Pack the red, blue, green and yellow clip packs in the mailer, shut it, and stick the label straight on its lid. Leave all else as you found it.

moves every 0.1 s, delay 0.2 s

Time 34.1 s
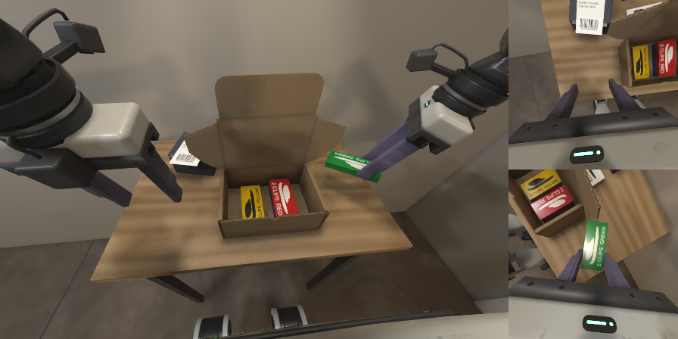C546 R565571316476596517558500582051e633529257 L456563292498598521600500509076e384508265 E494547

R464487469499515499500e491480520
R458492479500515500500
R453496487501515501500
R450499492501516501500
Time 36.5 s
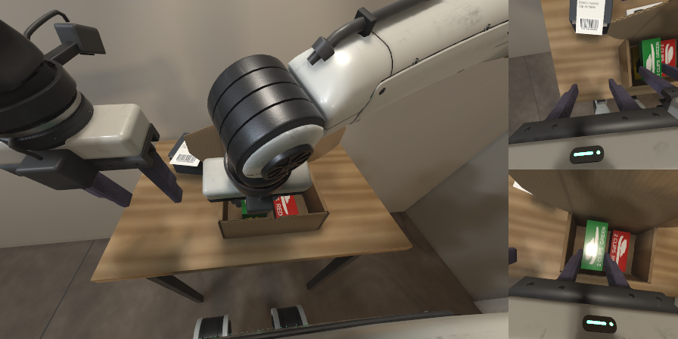C546 R500580301497593537600500509051e572497297 L457563292498598521600500509076e384508265 E494547

R500513500500500501512
R500506500
hold
hold
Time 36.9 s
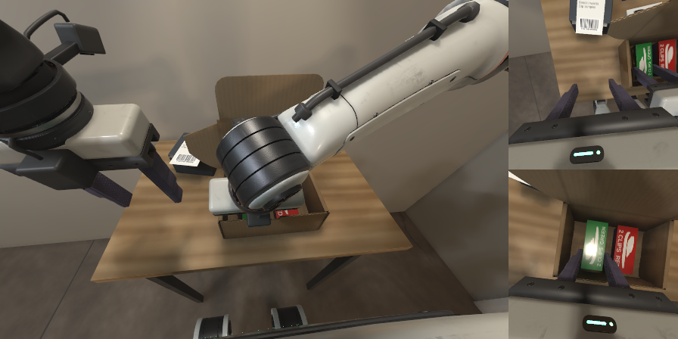C546 R500588300497593537600500509051e569502300 L457563292498598521600500509076e384508265 E494547

hold
hold
R500493500
R500486500500499499500
R505480501499498499500
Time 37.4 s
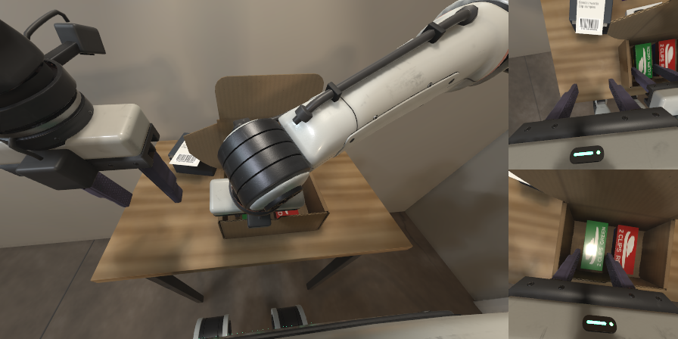C546 R500587300496593537600500509063e570502299 L457563292498598521600500509076e384508265 E494547

R511476504499496498500e521488490
R523473507498491496500
R533470510497487495500
R540469513497485494500
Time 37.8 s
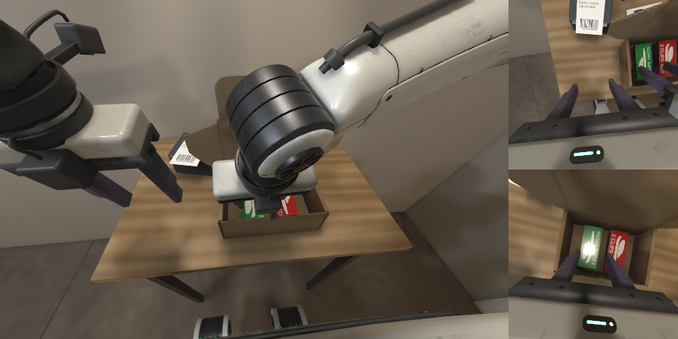C546 R504578302497593536599498514063e575498297 L457563292498598521600500509076e384508265 E494547

R543468514496483493464
R543468515496482493500
R543470516496482493500
R542471518496482494500
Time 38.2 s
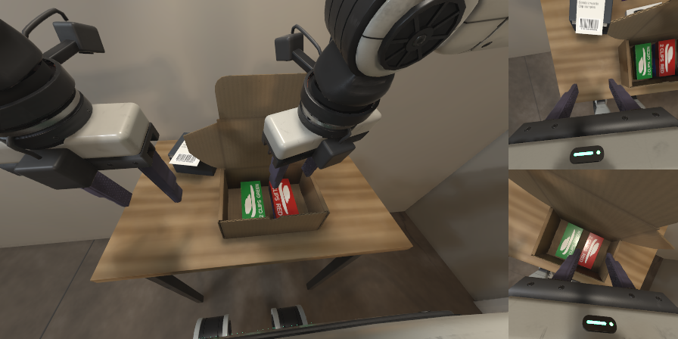C546 R522564307497595530592491538063e596500289 L457563292499598521600500509076e384508265 E494547

R540471520496482494500e523506484
R538472523496481494500
R534474527496480494500
R526479533496479494500
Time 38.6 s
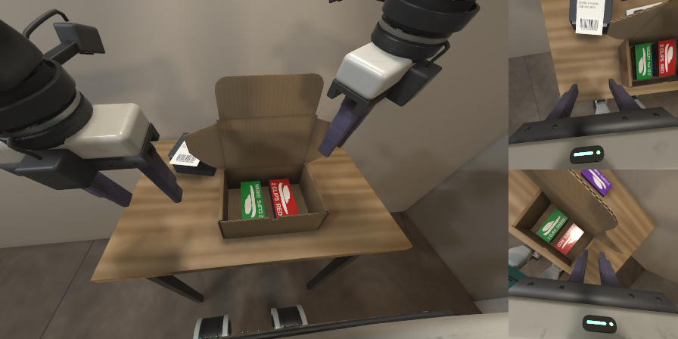C546 R542549317497598522575488566027e612505280 L456563292498598521600500509076e384508265 E494547

R516484538496478494500
R503491542496477494500e476491516
R492497545495476495500e467487519
R487500543495474496500e462491523
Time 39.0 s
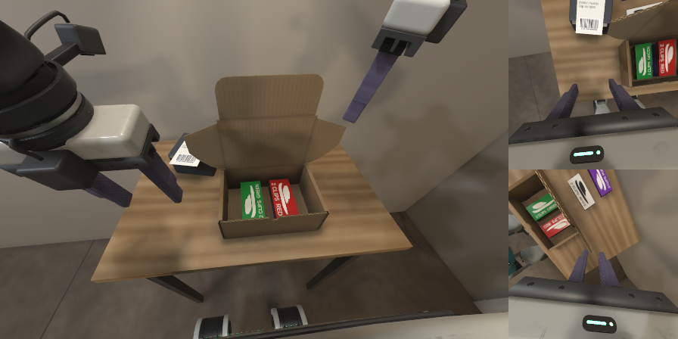C546 R550542332498599513548489587027e607504284 L456563292498598521600500509076e384508265 E494547

R486501538495473496500
R487502534496474497500
R488501531496476498500
R490501525497482499500
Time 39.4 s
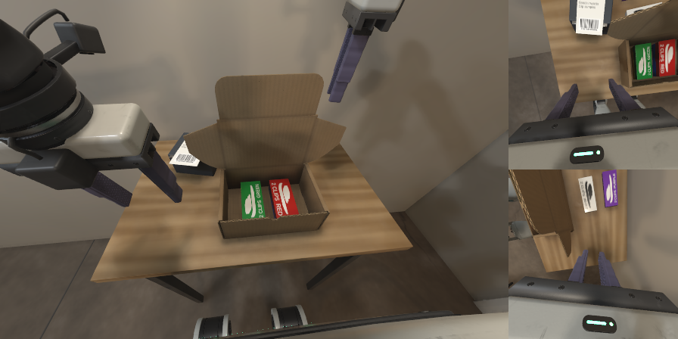C546 R545542347499600504514496599027e595502292 L457563292498598521600500509076e385508265 E494547

R492501517499490499500
R495501509501496499500
hold
hold
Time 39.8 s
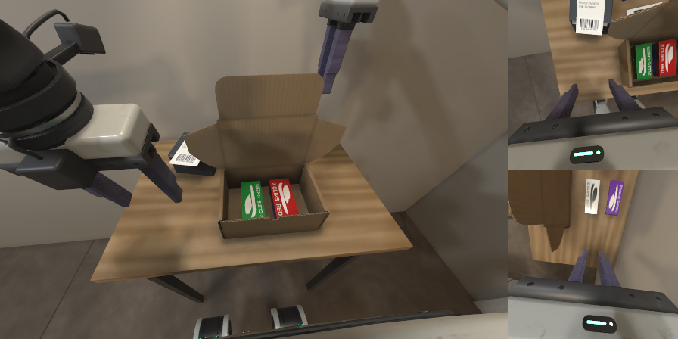C546 R542542357500600499492500600027e579503298 L457563292498598521600500509076e385508265 E494547

hold
R500500500500500500500 B499500500
B491500500
R500500500 B476500500
B461500500
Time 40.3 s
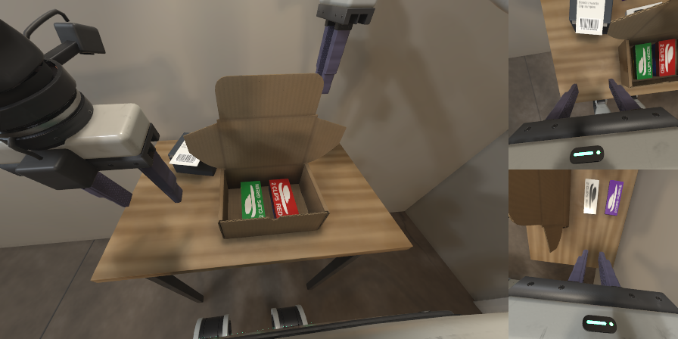C546 R542542357500600500491500600027e579503297 L457563292498598521600500509076e385508264 E494547

B451500500
B449500500
B455500500
B467500500
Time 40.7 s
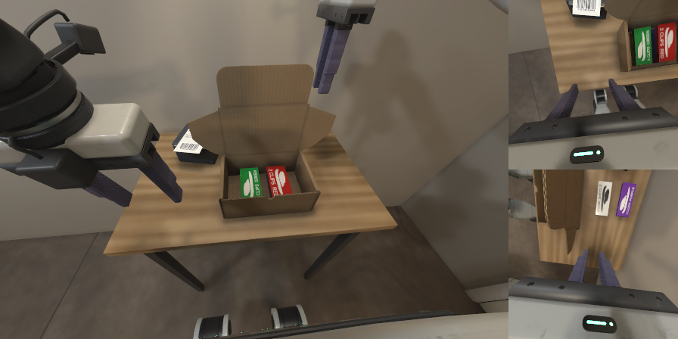C546 R542542357500600500491500600027e579503298 L457563292498598521600500509076e385508265 E494547

B483500500
hold
hold
hold
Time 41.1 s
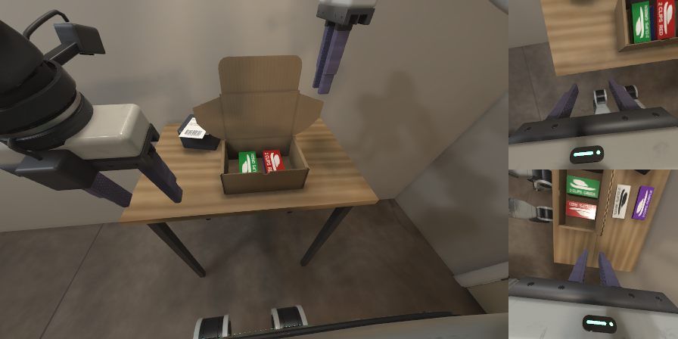C546 R542542357500600501491499600027e579503299 L457563292498598521600500509076e384508265 E494547

hold
hold
hold
L500499502500504500460
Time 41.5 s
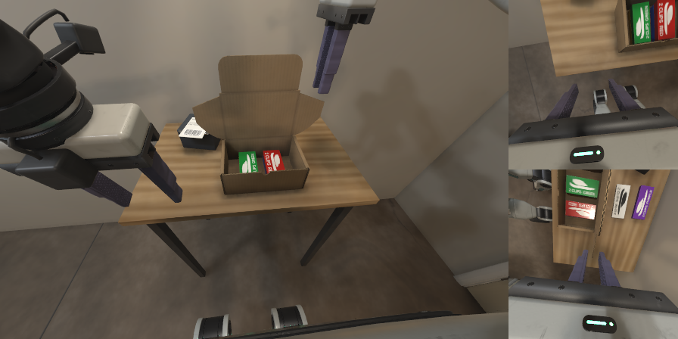C546 R542542357500600500491500600027e579503298 L457563292498598521600500509076e384508265 E494547

L500496505499509500460
L500491512498516500460
L501486520498522500463
L501481527498526500500
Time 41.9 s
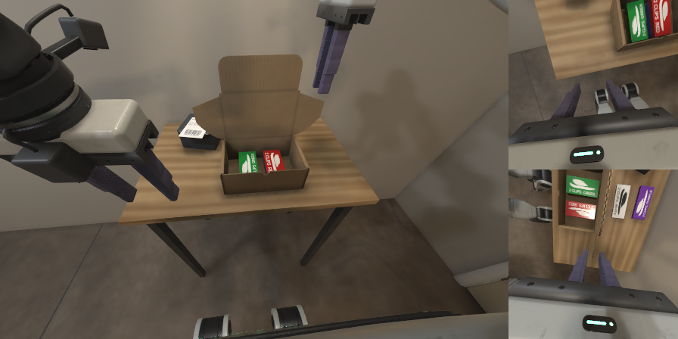C546 R542542357500600500491500600027e579503298 L457561294500598520600500499053e384509265 E494547

L501477531499528499500
L502478530499529499500
L503481527500531499500
L503485529501531498500e509501510
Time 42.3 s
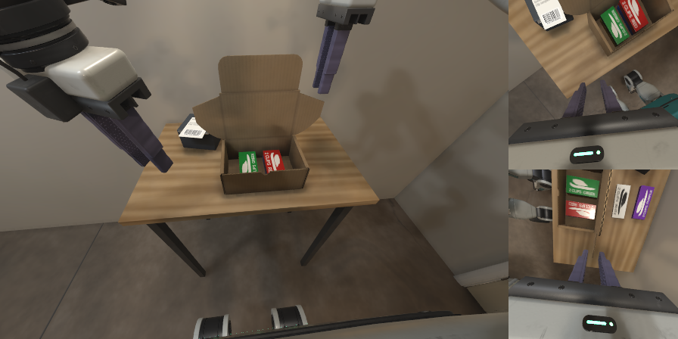C546 R542542357500600500491500600027e579503298 L457551307510599514589498455027e387511269 E494547

L502487533502530498500
L503490538503529498500
L503493543503527497500
L502497547503525497500
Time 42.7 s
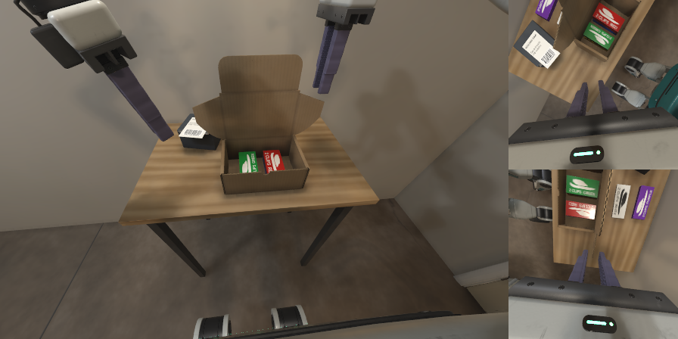C546 R542542357500600500491500600027e579503298 L458546320518598509564496423027e390512273 E494547

L502499549504523497500
L502503547504522497500
L502506540504521497500
L501507526504516498500
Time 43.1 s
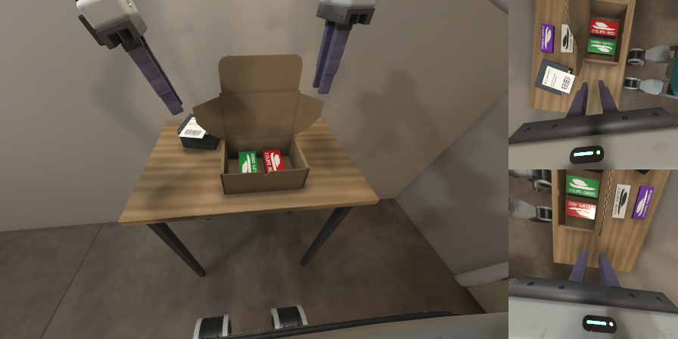C546 R542542357500600500491500600027e579503298 L460545340526597504530496405027e401514282 E494547

L500506512504510499500
L500503504503505500500
hold
hold
